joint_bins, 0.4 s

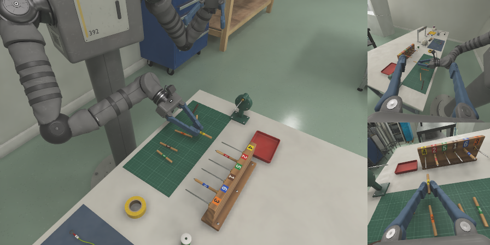R joints 40 14 -84 111 7 -97 -75, 512 89 66, 88 23 -41, 25 -97 0, 6. L joints -7 30 60 142 -100 116 -65, 301 297 338, 52 -81 -27, -85 -53 -5, 124. Camera 937 -356 697, -54 48 -70, 65 76 2

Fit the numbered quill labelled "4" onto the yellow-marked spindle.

135 124 130 116 130 138 125 0 128 128 128 128 128 128 128 255
